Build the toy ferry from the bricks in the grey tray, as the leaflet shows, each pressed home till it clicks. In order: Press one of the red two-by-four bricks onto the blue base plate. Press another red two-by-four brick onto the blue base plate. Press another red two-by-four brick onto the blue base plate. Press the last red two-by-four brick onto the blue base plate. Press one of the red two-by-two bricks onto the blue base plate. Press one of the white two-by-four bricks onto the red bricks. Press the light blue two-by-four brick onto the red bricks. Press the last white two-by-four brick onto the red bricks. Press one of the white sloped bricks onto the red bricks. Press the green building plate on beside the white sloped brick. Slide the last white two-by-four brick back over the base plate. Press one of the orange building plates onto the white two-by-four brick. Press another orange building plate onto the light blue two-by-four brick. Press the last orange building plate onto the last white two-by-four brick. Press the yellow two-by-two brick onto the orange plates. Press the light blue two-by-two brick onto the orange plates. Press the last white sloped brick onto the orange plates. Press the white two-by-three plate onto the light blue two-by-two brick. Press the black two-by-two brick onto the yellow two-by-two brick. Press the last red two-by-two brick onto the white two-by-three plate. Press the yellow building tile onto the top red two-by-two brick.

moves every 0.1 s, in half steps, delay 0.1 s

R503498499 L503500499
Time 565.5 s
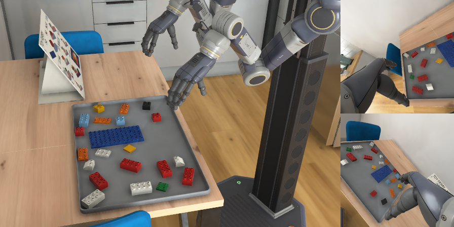C533 R491652599500600500416500446096t515488623i521606624m504606625r487607622l472604602e538663652 L511650509500600500584500554096t515512623i521394624m504394625r487393622l472396602e569652562

B502499495
B506498481
B512497464
B518495450
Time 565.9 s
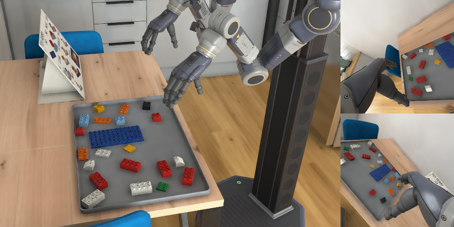C533 R490652603500600500414500449096t515488623i521606624m504606625r487607622l472604602e538662653 L506650512500600500586500551096t515512623i521394624m504394625r487393622l472396602e567652563

B521493441
B522492437
B521493439
L506496502 B518494447
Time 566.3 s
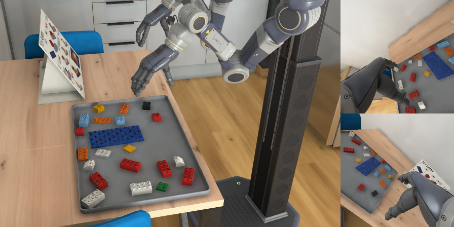C533 R483653620500600500406500466096t515488623i521606624m504606625r487607622l472604602e541662660 L483650528501600500594499534096t515512623i521394624m504394625r487393622l472396602e554652566

B513496460
B508498476
hold
hold
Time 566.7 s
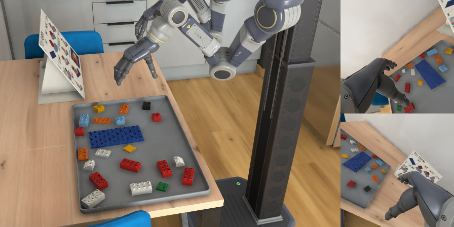C533 R482652631500600500403500476096t515488623i521606624m504606625r487607622l472604602e544663665 L471650539500600500597500524096t515512623i521394624m504394625r487393622l472396602e544652570

hold
hold
hold
hold
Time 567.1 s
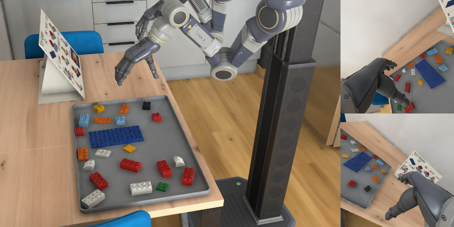C533 R482652630500600500403500476096t515488623i521606624m504606625r487607622l472604602e544662665 L472650538500600500597500524096t515512623i521394624m504394625r487393622l472396602e544652570

hold
hold
hold
L501498498
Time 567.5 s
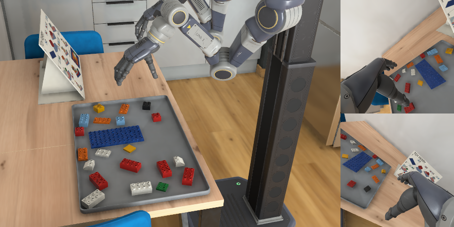C533 R482652630500600500403500476096t515488623i521606624m504606625r487607622l472604602e544662665 L472650539500600500597500524096t515512623i521394624m504394625r487393622l472396602e544652570

L498492499501502503500
L497484498501502506500e492500494
L492476497502504508500e488500489
L489468498502506511500e484500487
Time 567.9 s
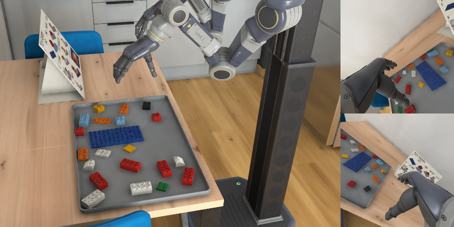C533 R482652630500600500403500476096t515488623i521606624m504606625r487607622l472604602e544662665 L471647538498600500597502523096t515512623i521394624m504394625r487393622l472396602e543652570

L488460497502506516500e481500482
L487452498502508518500e477500480
L487444498501510520500e473498475
L487436498499512523500e472498470
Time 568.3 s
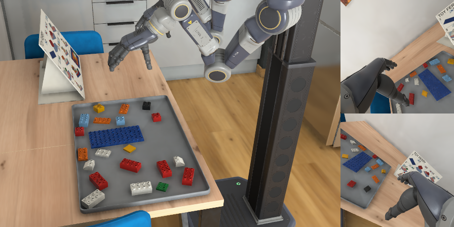C533 R482652630500600500403500476096t515488623i521606624m504606625r487607622l472604602e544662665 L467638538486599502597514518096t515512623i521394624m504394625r487393622l472396602e539651566

L489430498498516525500e470498466
L493428500497518527500e467496459
L497426501494518527500e469498453
L503426502490520527500e468496447
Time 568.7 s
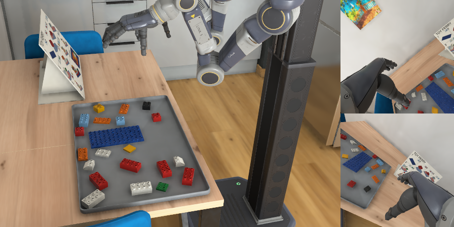C533 R482652630500600500403500476096t515488623i521606624m504606625r487607622l472604602e544662665 L463622538467594502594533505096t515512623i521394624m504394625r487393622l472396602e532651558

L510428507485524526500e471496442
L517434511482526527500e474496435
L523442515479528524500e477496430
L530454520474530521500e482494426
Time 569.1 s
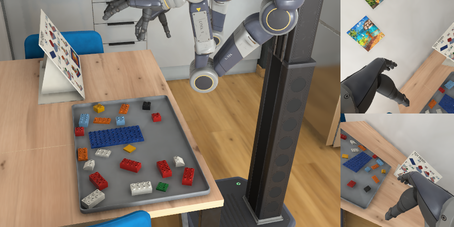C533 R482652630500600500403500476096t515488623i521606624m504606625r487607622l472604602e544662665 L465606540449586498585550483096t515512623i521394624m504394625r487393622l472396602e526650545

L536468522470530516500e488492420
L541484522466530511500e493490416
L537496517468528508500e499488415
L519498503481516504500e505486412
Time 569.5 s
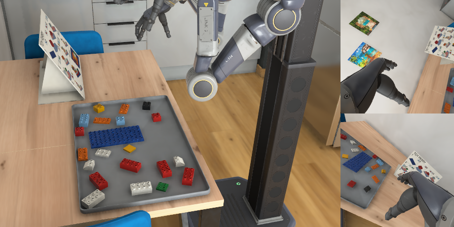C533 R482652630500600500403500476096t515488623i521606624m504606625r487607622l472604602e544662665 L472600545438578491571551452096t515512623i521394624m504394625r487393622l472396602e523648528

L501500488490504501500e509482410
L493506478e521482411
L493514474498498496500e528480411
L496522471498494492500e533478414
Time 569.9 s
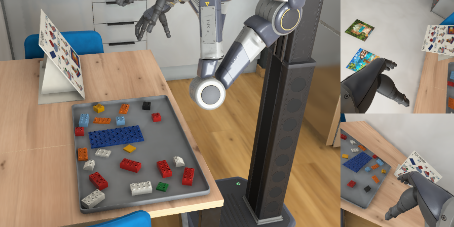C533 R482652630500600500403500476096t515488623i521606624m504606625r487607622l472604602e544662665 L472601542438577487569546445096t515512623i521394624m504394625r487393622l472396602e525644508

L497532469499494487500e540478418
L500540467501494484500e549478422
L504548462502492482500e556478427
L509554458503490481500e561478433
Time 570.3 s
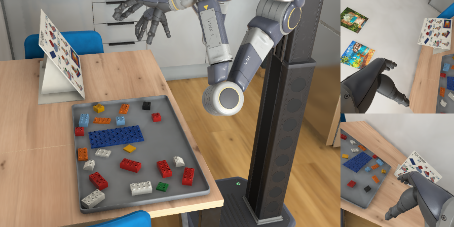C533 R482652630500600500403500476096t515488623i521606624m504606625r487607622l472604602e544662665 L472610535447583483577538448096t515512623i521394624m504394625r487393622l472396602e534639489

L514558457507488478500e566478441
L517560456508486477500e566478448
L520560456508484477500e566478455
L524558456510484478500e566478462
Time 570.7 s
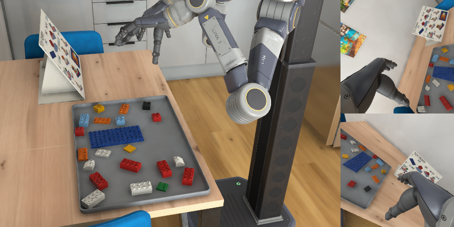C533 R482652630500600500403500476096t515488623i521606624m504606625r487607622l472604602e544662665 L475624525464592483587527458096t515512623i521394624m504394625r487393622l472396602e549634476

L528556458512484479500e567480468
L531554461512484479500e563482474
L533550464512484479500e557482480
L533546469512484482500e553484485
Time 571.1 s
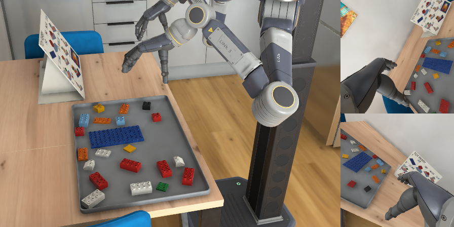C533 R482652630500600500403500476096t515488623i521606624m504606625r487607622l472604602e544662665 L482637516482598488595514472096t515512623i521394624m504394625r487393622l472396602e564630469

L530542472511484483500e548486489
L528536476510486485500e542486492
L525528481509488489500e538488494
L522522486508490491500e529490496
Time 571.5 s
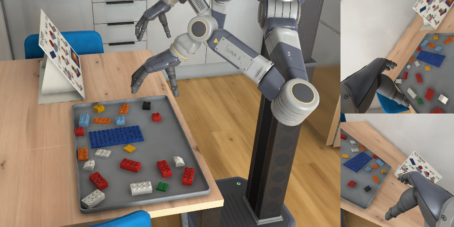C533 R482652630500600500403500476096t515488623i521606624m504606625r487607622l472604602e544662665 L489646510495600496599505484096t515512623i521394624m504394625r487393622l472396602e575627466

L519518489506492492500e521492497
L514512493503494495500e514496500
L507504497502496497500e506498499
L503500499e498498499
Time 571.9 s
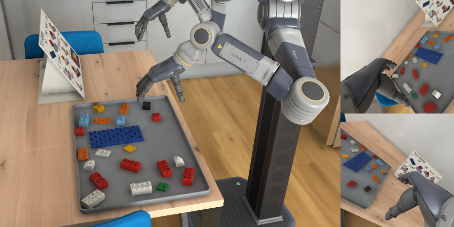C533 R482652630500600500403500476096t515488623i521606624m504606625r487607622l472604602e544662665 L492650508500600500599500490096t515512623i521394624m504394625r487393622l472396602e581625466

hold
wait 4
L503498502
hold
L503498502
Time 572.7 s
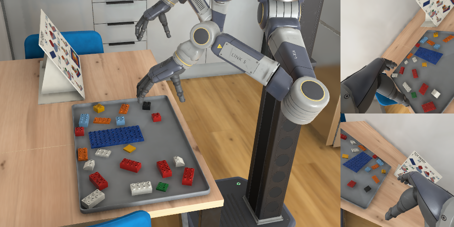C533 R482652630500600500403500476096t515488623i521606624m504606625r487607622l472604602e544662665 L492650508500600500599500490096t515512623i521394624m504394625r487393622l472396602e580625466

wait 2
R502500501 L502500501
R502506501e499506502 L502506501e500506500
R502518501e499518502 L502518501e500518500
R502530501e496530502 L502528501e500530500
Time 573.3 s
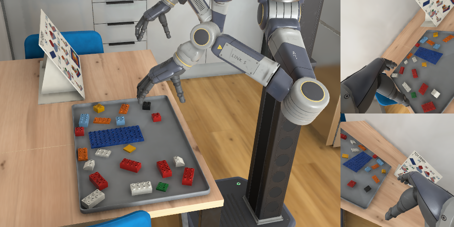C533 R482653630500600500403500476096t515488623i521606624m504606625r487607622l472604602e544663665 L492651508500600500599500490096t515512623i521394624m504394625r487393622l472396602e581625466

R502540501e502540497 L502538501e502540501
R502550501e514548483 L502548501e505546503
R502548501e513548484 L502548501e505546503
R504542501e503542495 L503542499e502542501
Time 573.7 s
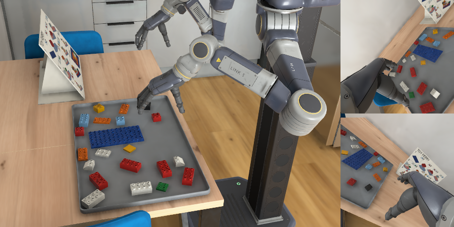C533 R482663630500600500403500476096t515488623i521606624m504606625r487607622l472604602e546672663 L492661508500600500599500490096t515512623i521394624m504394625r487393622l472396602e581634466

R503538502e498540503 L502538501e500540500
R502538501e498540503 L502538501e498540499
R502540501e499540502 L502538501e500540500
R502540501e499540502 L503538502e500540500
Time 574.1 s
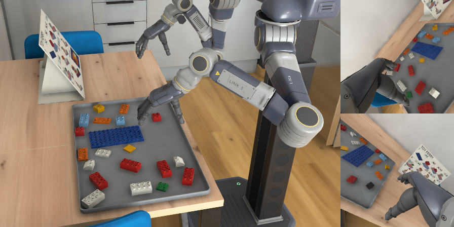C533 R482672630500600500403500476096t515488623i521606624m504606625r487607622l472604602e546681663 L492670508500600500599500490096t515512623i521394624m504394625r487393622l472396602e581643466

R502538501e499540502 L503538502e500540500
R502538501e499538502 L502536501e498538499
R502540501e500540500 L502538501e500538500
R502538501e499540502 L502538501e498540499
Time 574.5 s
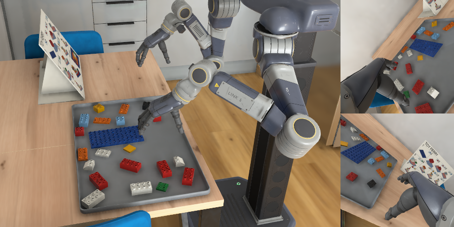C533 R482681630500600500403500476096t515488623i521606624m504606625r487607622l472604602e546690663 L493679508500600500599500490096t515512623i521394624m504394625r487393622l472396602e581652466

R502536501e496538502 L502538501e498540499
R503538502e498538503 L501536503e498538499
R503534502e489534512 L502532501e497536498
R502522501e481524521 L502520501e495526497
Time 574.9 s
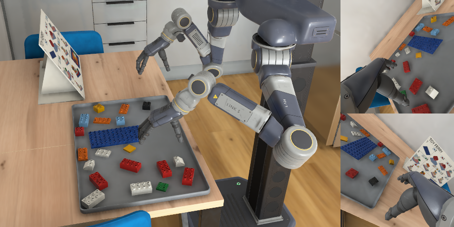C533 R482690630500600500403500476096t515488623i521606624m504606625r487607622l472604602e546699663 L493687508500600500599500490096t515512623i521394624m504394625r487393622l472396602e581661466

Re487510513 L502508501
hold
hold
hold
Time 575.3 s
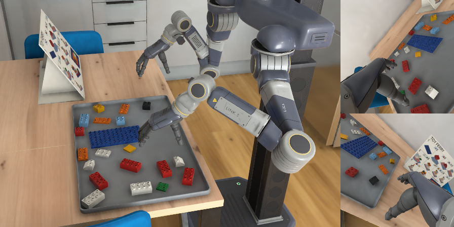C533 R482692630500600500403500476096t515488623i521606624m504606625r487607622l472604602e544702666 L493689508500600500599500490096t515512623i521394624m504394625r487393622l472396602e580665466

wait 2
Lr500501500
Li501500500m501500500r500518501l500505503
Li502500500r500547490l503533506
Lm502500500r502563461l507560489
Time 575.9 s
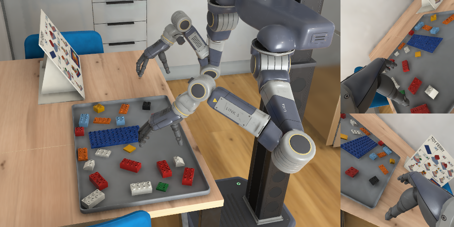C533 R482692630500600500403500476096t515488623i521606624m504606625r487607622l472604602e544702665 L493689508500600500599500490096t515512623i521394624m504394625r487397622l472396603e581665466

Li502500500r503546449l507559460
Lr502521459l503532455
Ll501507468
Lr500501496l500499488
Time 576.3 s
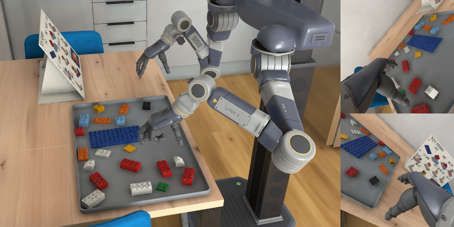C533 R482692630500600500403500476096t515488623i521606624m504606625r487607622l472604602e544702665 L493689508500600500599500490096t515512623i524395624m506394625r490460575l478463572e581665466

R499500502 Lt500497501i500506501m500503500r500499495l501499495
R491498503500492500500 L510508499t500489501i500515501m500512500
R479496506500482500500 L521518494499502502500t500489501i500514501m500512500
R477494506500474500500 L533532491t500487500i500511500m500512500
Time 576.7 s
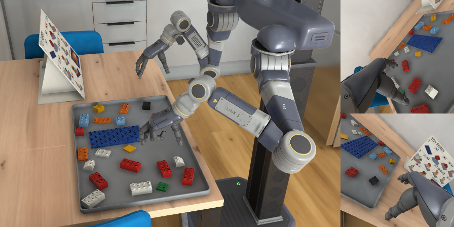C533 R481692630500600500404500473096t515488623i521606624m504606625r487607622l472604602e543702667 L493690508500600500599500490094t515509624i524401626m506398625r490460567l479461560e582665466

R479494506500468500500 L545544487500504500500t500489500i500511500m500512500
R479494506500466500500 L555554486500506500500t500487500i500511500m500512500
R479494506499466502500 L559558484500506500500t500487500i500510500m500512500e596518547
R481496504499468502500 L552550487t500495500i500505500m500505500e585506542
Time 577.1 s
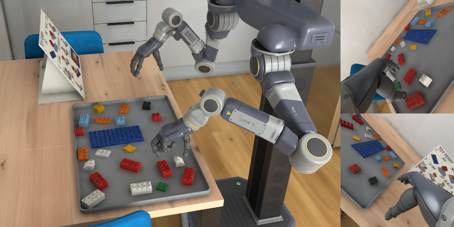C533 R476691631501600500412501452096t515488623i521606624m504606625r487607622l472604602e538698673 L502700505500600500599500487063t515493624i524417626m506414625r490459567l479461560e597671473

R482496505500472500500 L542542487500504500500t500497500i500503500m500505500e565478522
R482496505500472500500 L534536489t500501500m500501500e548426486
R481496504500468500500 L527528492t500494499i500504499m500504499r500500499l500500499e529402467
R481496504500466500500 L521516494t500498500i500500499m500502500l500501500e513422473
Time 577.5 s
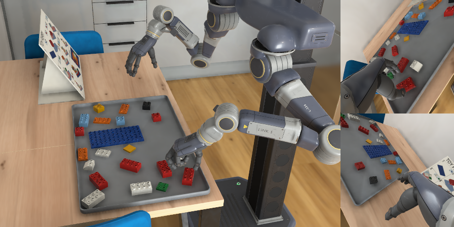C533 R471690632500600500426501433096t515488623i521606624m504606625r487607622l472604602e534693678 L512710502500600500599500484050t515487624i524423626m506421625r490459567l479461560e613665477

R479494506499466502500 Lt500495500i500502500m500503500e503464488
R479494506499466502500 Lt500500501i500498500m500500501l500500501
R479494506500466500500
R478494504500470500500 Lt500501500m500499500
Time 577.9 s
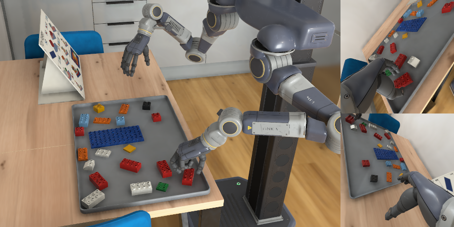C533 R466689633500600500447500415096t515488623i521606624m504606625r487607622l472604602e528688682 L514712502500600500599500484044t515483624i524424625m506424625r490460566l479461560e615654474

R477496506500476500500
R482496505500484500500
R492496502
hold
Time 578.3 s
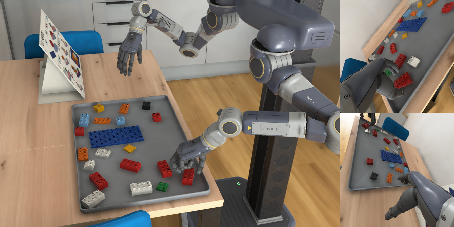C533 R461688634500600500464500407096t515488623i521606624m504606625r487607622l472604602e522684684 L514712502500600500599500484046t515483624i524423625m506423625r490459566l479461560e615654474

L503500499
hold
R502500501
hold
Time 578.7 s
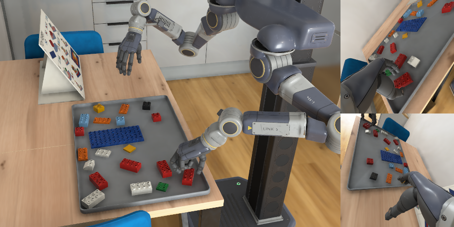C533 R461688634500600500464500407096t515488623i521606624m504606625r487607622l472604602e521683684 L515712502500600500599500484046t515484624i524423625m506423625r490459566l479461560e615654474

R503500502
hold
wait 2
L501516503t500492500i500507500m500508500e493492493
L499530502500502500500t500488500i500511500m500512500e487486487
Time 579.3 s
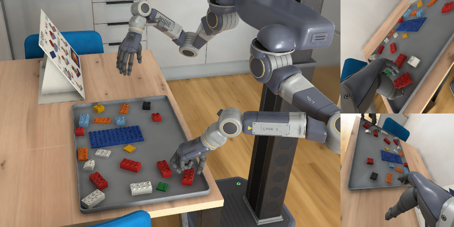C533 R461688634500600500464500407096t515488623i521606624m504606625r487607622l472604602e522683684 L515712502500600500599500484046t515484624i524423625m506423625r490459566l479461560e615654474

L500524500t500488500i500511501m500512500e489486488
L503512499t500497499i500501500m500502499e494486491
L503504499t501486496i499505498m500506497r500500498l500500498e494484491
L503500499t502473490i498511496m500512494r500500497e494484491
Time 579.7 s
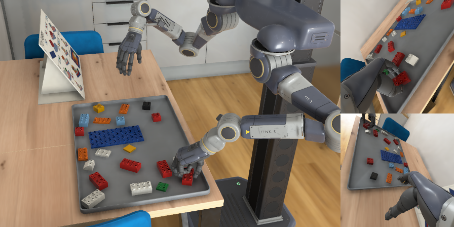C533 R461688634500600500464500407096t515488623i521606624m504606625r487607622l472604602e521684684 L514717502500600500599500483029t515475625i524431626m506432626r490459566l479461560e613651472

Lt503466486i498516495m500517493l501500497e496490495
Lt503468487i498516495r500500497l501499497
Lt503468487i498518495m499518493r500500497
Ll501499498
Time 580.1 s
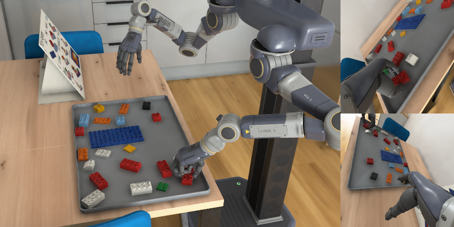C533 R461688634500600500464500407096t515488623i521606624m504606625r487607622l472604602e521684684 L514717502500600500599500483026t515472623i524431625m507432625r490460563l479461557e612649470

L502496501r500500497l500500498
L501482503e491472489
L494468506t503469488i498516495m499516494r500499497l500500498e478452478
L471464519500506500500e452472471
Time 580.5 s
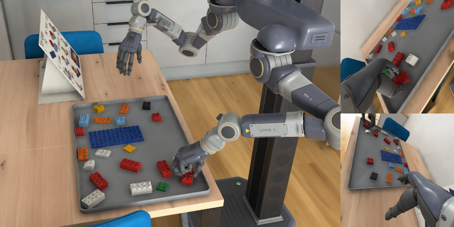C533 R461688634500600500464500407096t515488623i521606624m504606625r487607622l472604602e521684684 L514715502500600500599500483025t515473624i523432625m506432625r490460559l479460554e611646469

L448468535500512500500t503471489i498515495r500499498l500499498e422496465
L436480542500522500500m499515494r500499498l500499498
L432492544500530500500t503472490e401510472
L434496545500534500500i499514496r500499499l500499499e402512481
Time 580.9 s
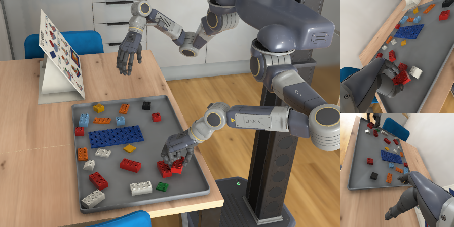C533 R461688634500600500464500407096t515488623i521606624m504606625r487607622l472604602e522684684 L504709508500600500596500473026t515473624i523432625m506432625r490458557l478459552e595643462

L437496544499534502500m500514495r499499499e405504487
L436496542499534502500e402496495
L435496543502534501500
L435496543502534501500
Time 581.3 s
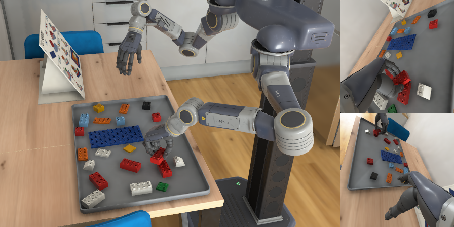C533 R461688634500600500464500407096t515488623i521606624m504606625r487607622l472604602e521684684 L489708518500600499586499449026t515473624i523432625m506432625r490457556l478458551e573644459

L435496543499532502500
L435494543499532502500
L438494543500534500500
L438496543502534501500
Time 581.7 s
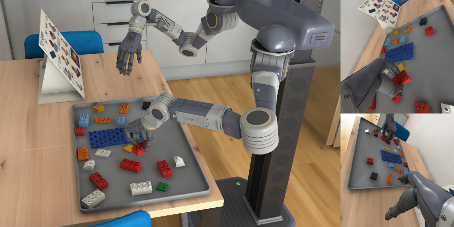C533 R461688634500600500464500407096t515488623i521606624m504606625r487607622l472604602e522684684 L474708528500600499570500429026t515473624i524432625m506432625r489457556l478458551e553646463

L435496543501534503500t502473490e416512543
L435496543499534502500e416508550
L435496543500534500500e418508558
L435496543500534500500
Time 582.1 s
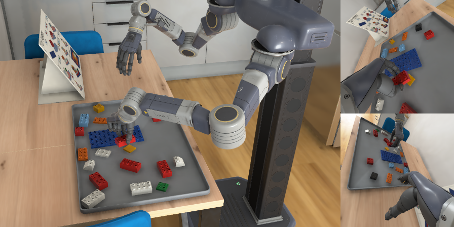C533 R461688634500600500464500407096t515488623i521606624m504606625r487607622l472604602e522684684 L459707537500600500549500413026t515473624i524432625m506432625r489457556l478458551e534649472

R503500499 L434498542499532502500
L437508540501524503500
L446522534501514503500
L471530519499506502500
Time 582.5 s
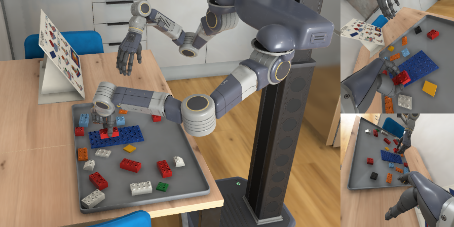C533 R461688634500600500464500407096t515488623i521606624m504606625r487607622l472604602e522684684 L444707547500600500527500404026t515473624i524432625m506432625r489457556l478458551e517650488

L492532504
L501524498
L502512497
L501504498
